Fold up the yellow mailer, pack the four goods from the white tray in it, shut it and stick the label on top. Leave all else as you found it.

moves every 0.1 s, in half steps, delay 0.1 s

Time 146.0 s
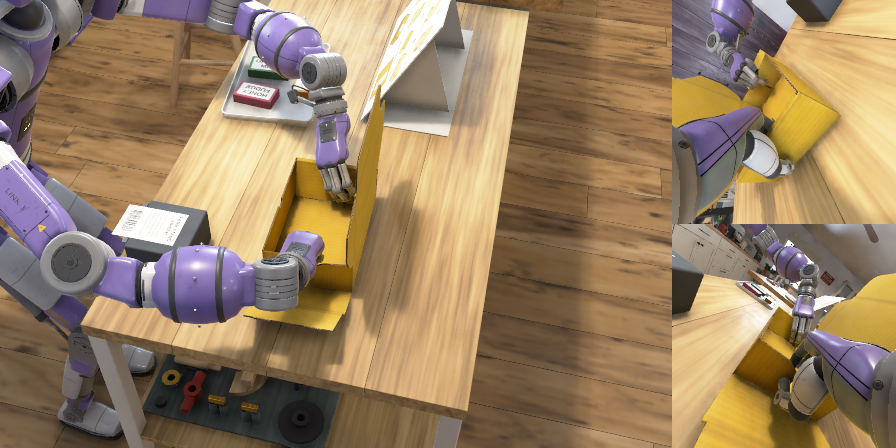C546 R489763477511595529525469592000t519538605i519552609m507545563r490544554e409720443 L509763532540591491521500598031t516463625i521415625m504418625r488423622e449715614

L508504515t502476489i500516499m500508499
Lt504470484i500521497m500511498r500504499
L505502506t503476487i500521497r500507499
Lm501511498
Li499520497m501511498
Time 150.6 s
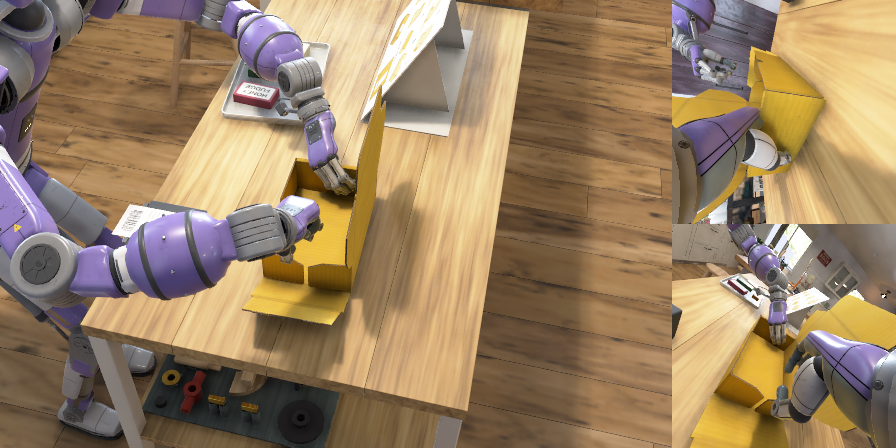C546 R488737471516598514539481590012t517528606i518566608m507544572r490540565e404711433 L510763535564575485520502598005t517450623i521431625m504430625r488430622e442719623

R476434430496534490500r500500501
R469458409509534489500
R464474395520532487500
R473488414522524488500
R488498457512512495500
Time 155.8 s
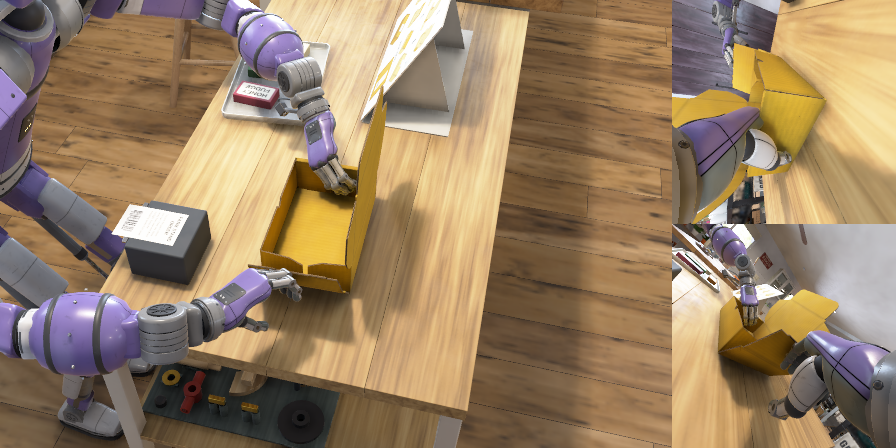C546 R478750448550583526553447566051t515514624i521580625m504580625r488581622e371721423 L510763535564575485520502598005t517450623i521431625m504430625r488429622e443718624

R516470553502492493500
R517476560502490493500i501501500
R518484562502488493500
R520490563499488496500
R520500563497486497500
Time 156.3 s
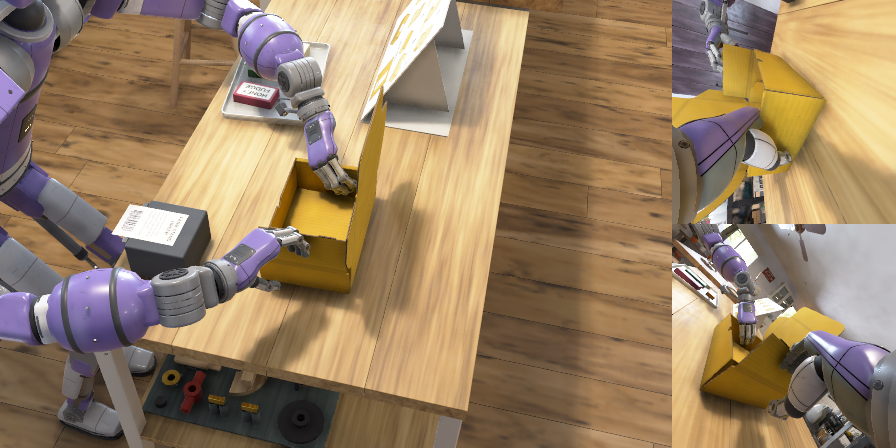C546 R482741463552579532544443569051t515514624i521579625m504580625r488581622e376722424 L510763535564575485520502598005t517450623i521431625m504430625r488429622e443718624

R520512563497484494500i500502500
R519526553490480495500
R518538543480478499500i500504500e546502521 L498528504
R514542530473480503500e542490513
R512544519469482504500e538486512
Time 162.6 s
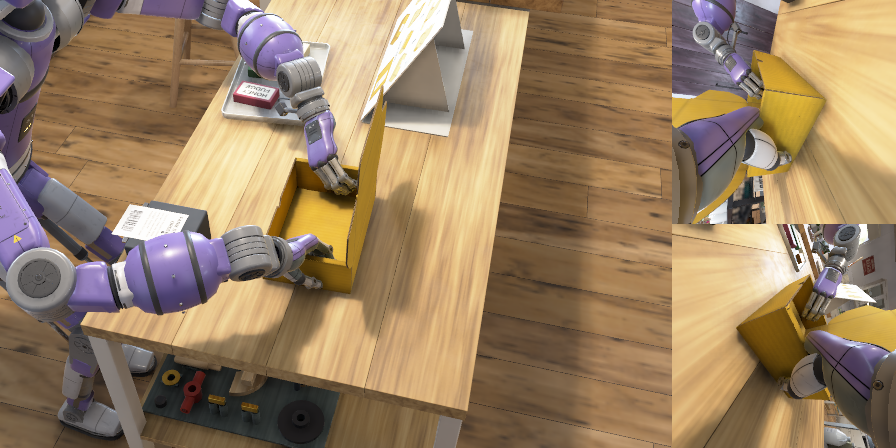C546 R496764470551585488522500598004t515550621i521569624m504570624r487569622e398720433 L510763535565575485520502598005t517450623i521431625m504430625r488429622e443718624

R496526504493500471500t501509496m500498499r500497499
R494532505493498477500t499511495i500496499m500497499
R494532503t498511496r500498500
Rt498511495
Ri500498500m500499500
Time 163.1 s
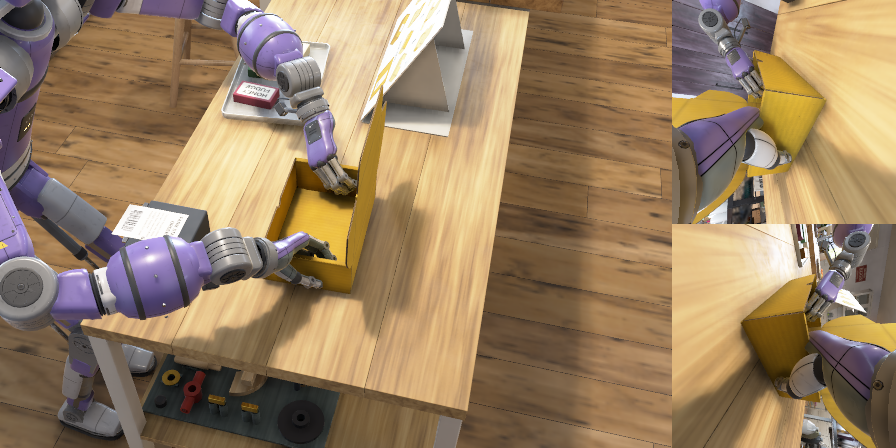C546 R496763470565575485524499597006t519547622i521568624m505568624r487568621e392722431 L510763535565575485520502598005t517450623i521431625m504430625r488429622e443718624

R494532500496496490500
hold
Rt499511495
R496532498t499508497i500501500r500499500
R496536498t498506498i500502501m500501501
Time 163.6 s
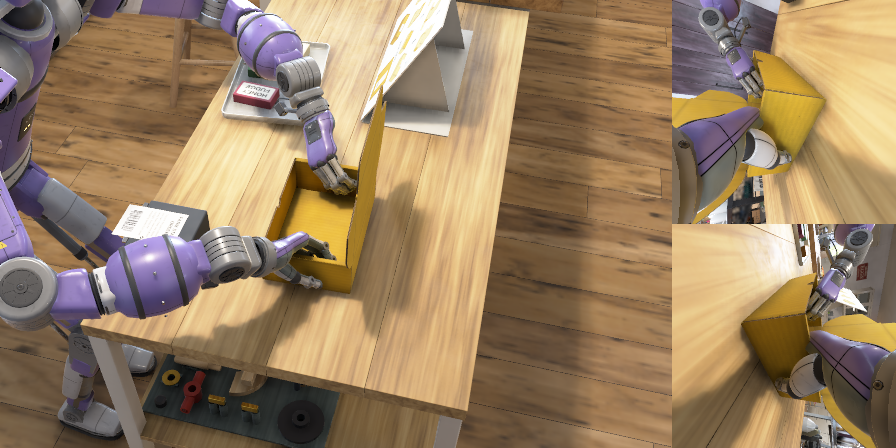C546 R496763471565574484525500597006t518547622i521567624m504568624r487568622e392722431 L510763535565575486520502598005t517450623i521431625m504430625r488429622e443718624

R496538498t498504498i500503500
R496540498t498504498r500500499
Rt499503499i500502500m500501500
hold
Rt499503500i500501501
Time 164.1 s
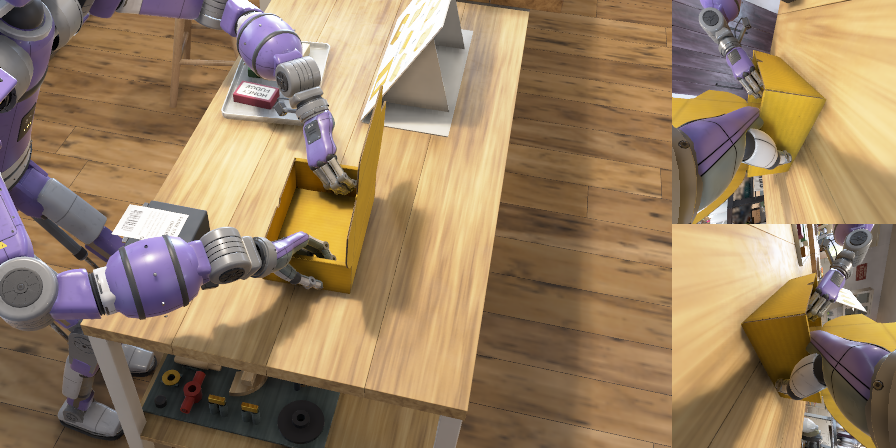C546 R496764471565575484524499597010t517545623i521571624m504570625r487568621e392722431 L510763535565575486520502598005t517450623i521431625m504430625r488429622e443718624

Rt499503499i500501500r500501501
Rt499504499i500499500m500499500
Ri500499500
Rr500499500
hold
hold
Rr500499500
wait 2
R496528496t500503499r500499500 L500522503t500488495i500505499m500503499r500502499
R496518496t499498500r501500500 L500516503t500496499i500502500m500501500r500501500
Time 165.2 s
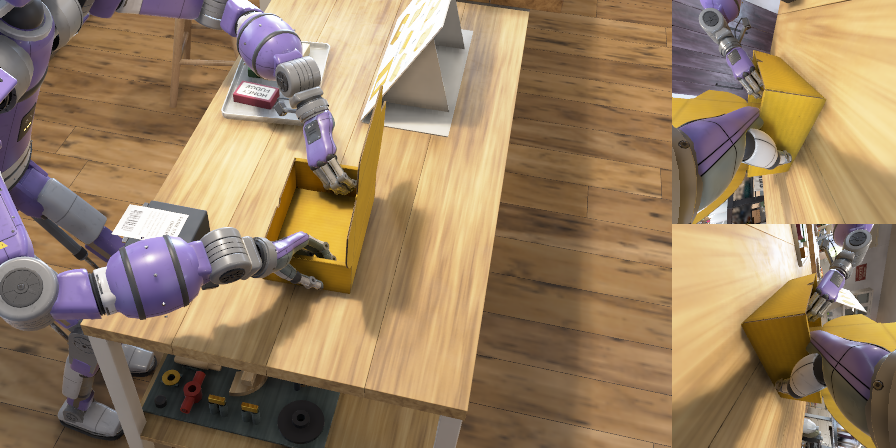C546 R496764471565575485524499597010t516545624i521571625m504569625r487568622e392722431 L510763535565575486520502598005t517450623i521431625m504430625r488429622e443718624

R497512497t499488501i500499500r500501500 L503514503t500501500i500499500m500499500r500499500
R497508497t499482501i500498501 L503512503t500501500i500499500m500499500r500499500
Rt500484500i500498500r500501500 Lt499502500i500498500m500498500r500498500
R493506498r500501500 L496510504t499502500i500498500m500498500r500497500
R477486502t500496500 L480490508t499508500i500494500m500494500r500494500
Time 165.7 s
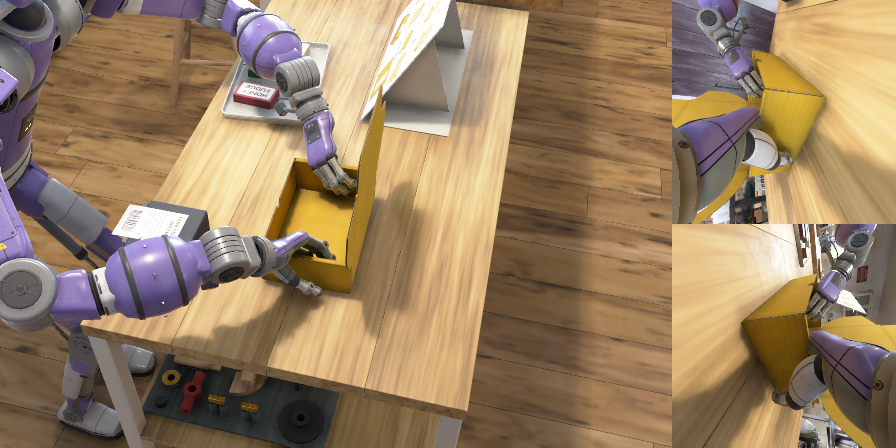C546 R496763471566573484523500597026t515528624i521569625m504569625r488569622e392722430 L510763535566574486520501598009t517452624i521428625m504427625r488427622e442718624

R462464505 L464466511t499516501m500496500r500497500
R454444509 L457446512t499519501i500497500m500499500r499500500
R454440512503500500500 L457442509500498500500i500501500m500502500r500503500
R458438514509510513500 L460438507497490514500t499508500i499503500m500503500r500504500
R465436515517522525500 L463436501494480529500i499504500m500504500r500504500
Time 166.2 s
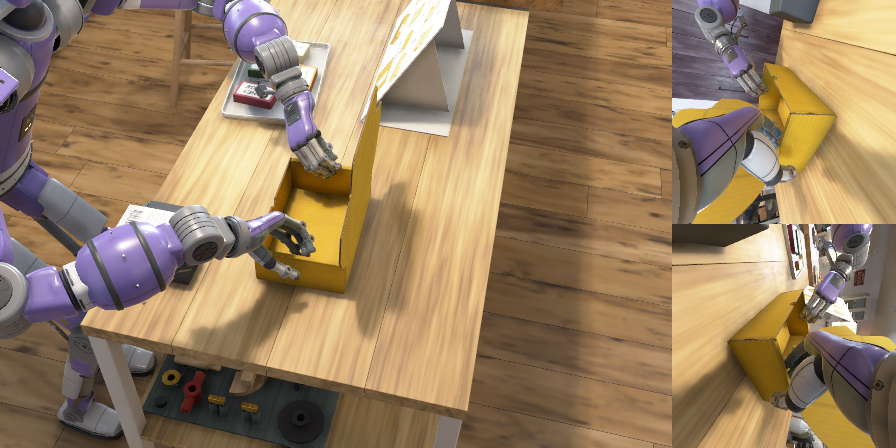C546 R486751473566573484524499597029t515525624i521569625m504569625r488569622e384718425 L500751537567573487519500598033t515472625i521424625m504425625r487425622e439715631

R472440514523530534500 L469438499493472539500i500504500m500504500r500504500
R481448512525532537500 L476446495492468542500t500501500i500504500m500504500r500504500
R484452512527534538500 L479450495492468545500i500504500m500504500r500502500
R483452511527534538500e525474501 L480454496492468545500r500501500
R481454512528534537500e523474501 L480454496492468545500
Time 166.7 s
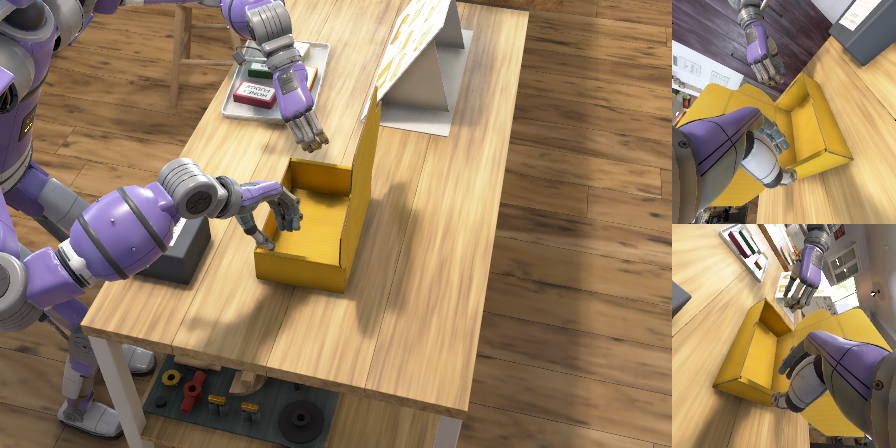C546 R478737476537592488551491585029t515525624i521569625m504569625r488569622e388712424 L492737537539592495490509599029t515475625i521430625m504431625r488431622e442710629

R483456511525532534500 L482456495491468543500
R491472505515520522500 L490470498495480527500
R499492501505506509500 L497492500498494510500
L500500500
R500502500500500500500
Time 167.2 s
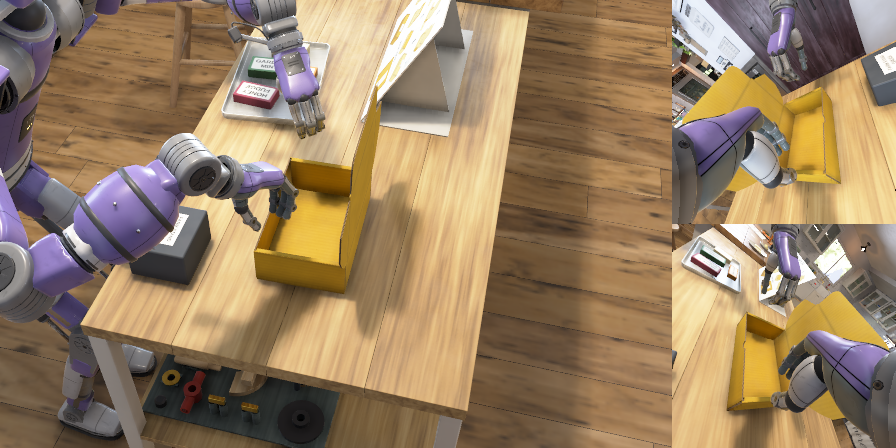C546 R475730478516599497568491573029t515525624i521569625m504569625r488569622e392707424 L488730537516599496470509595028t515475625i521431625m504432625r488431622e446706626

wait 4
R499500501 L499500501
L496500501
hold
R499500499
hold
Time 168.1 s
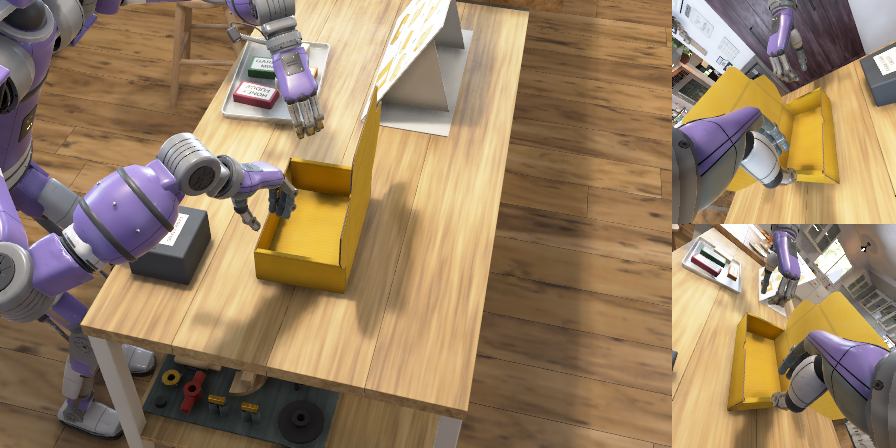C546 R474730478516599497568491573029t515525624i521569625m504569625r488569622e392707424 L487730537516599496471509595028t515475625i521431625m504432625r488431622e445706627

R500500500
L492508521501504501500t500496500i500504500m500504500r500504500
L474522564503510503500
L459534597503516506500t500499500i500501500m499500500
L456538606504522507500t500495499i500502500m500501500
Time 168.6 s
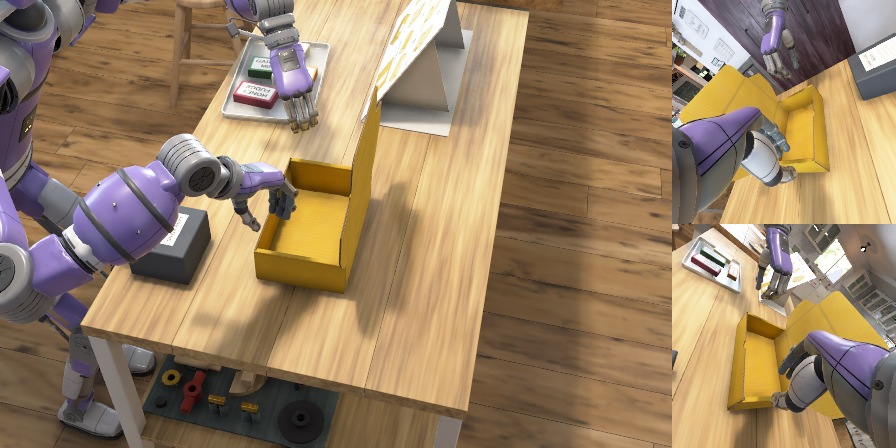C546 R474730478516599497568491573029t515525624i521569625m504569625r488569622e392707424 L484733545514599496475507597022t515472625i521434625m504435625r488434622e442706632

L456538603505524509500t500499500i500501500
L459538597504526510500t500497499m500501500
L462536595504526510500t500501500
L462534595507528510500
L462532592507528510500
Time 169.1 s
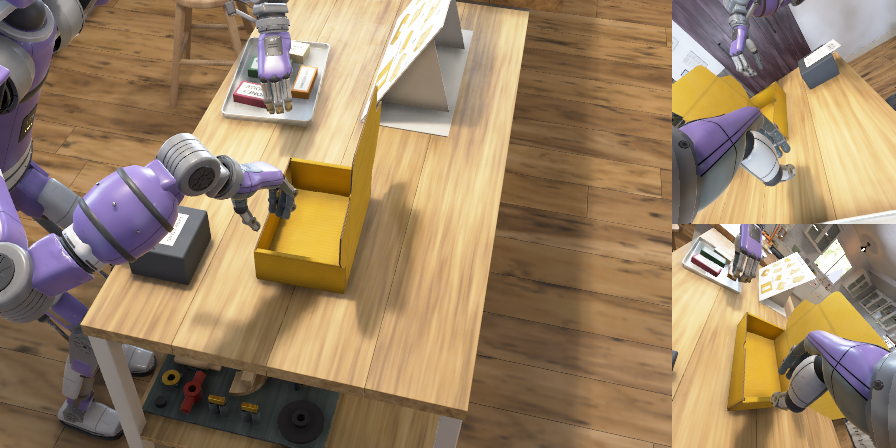C546 R474730478516599497568491573029t515525624i521569625m504569625r488569622e392707424 L473742571507600497497503600019t515470624i521435625m504435625r488435622e424701650

L463532588504526510500
L471526569502522509500
L484514539503512506500
hold
hold
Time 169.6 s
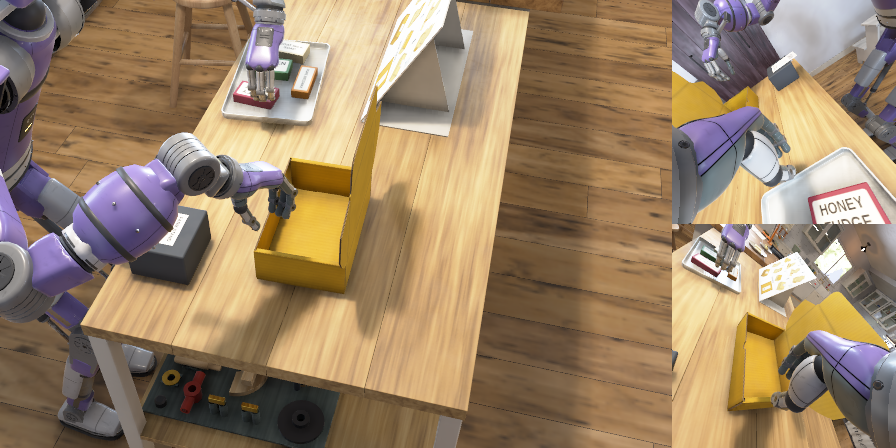C546 R474730478516599497568491573029t515525624i521569625m504569625r488569622e392707424 L465748588500600499514501599020t515470624i521435625m504435625r488435622e414694656

hold
L500532500
L500562500
L499566499
L500556500
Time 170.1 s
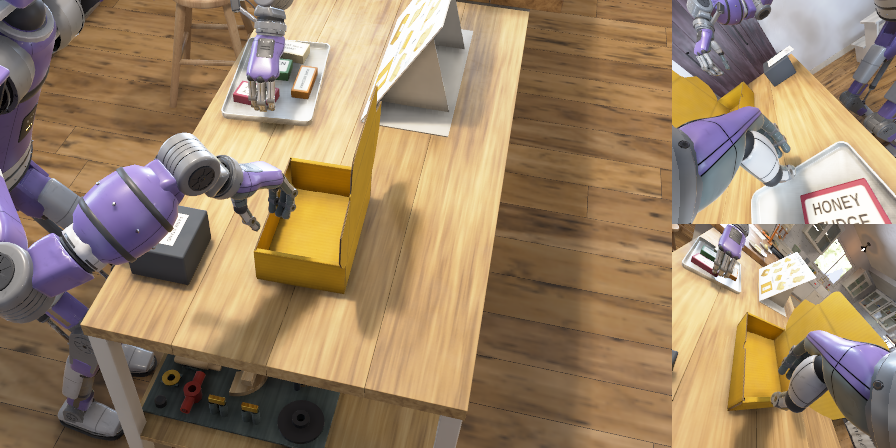C546 R474730478516599497568491573029t515525624i521569625m504569625r488569622e392707424 L465756588499600500514500599020t515470624i521435625m504435625r488435622e415696655

L499546501e503510497
L500538500e507502496
L500522500e501504499
Le500502500
hold
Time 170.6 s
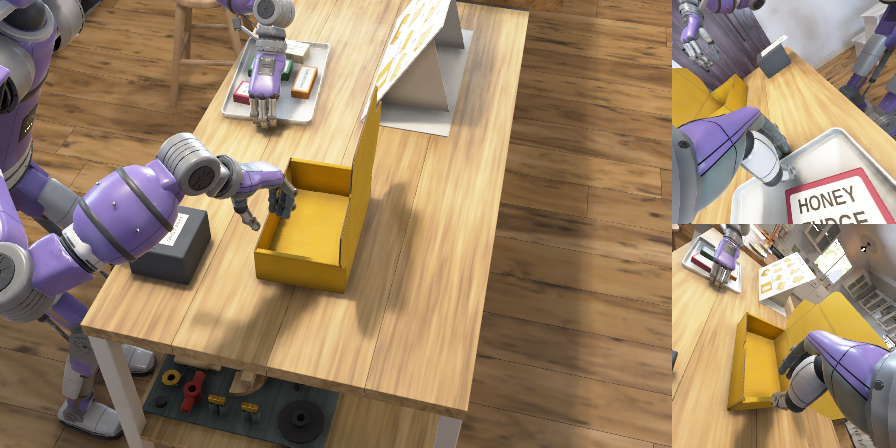C546 R474729478516599497568491573029t515525624i521569625m504569625r488569622e392707424 L465765588500600500514500599020t515470624i521435625m504435625r488435622e416699654

hold
Lt500499500i500502500m500502500r500503500
Lt500497500i500504500m500504500r500505500
Li500504500m500504500r500505500
Lt500496500i500504500m500505500r500505500
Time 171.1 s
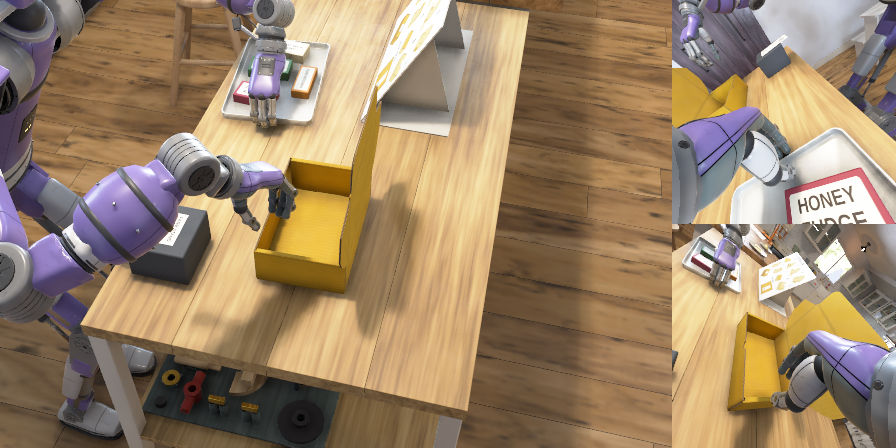C546 R474730478516599497568491573029t515525624i521569625m504569625r488569622e392707424 L465765588500600500514500599017t515470624i521438625m504438625r488438622e416699654

Lt500496500i500504500m500505500r500505500
Lt500496500i500504500m500505500r500505500
Lt500495500i500504500m500505500r500505500
Lt500495500i500505500m500502500r500501500
Lt500494500i500505500m500499500
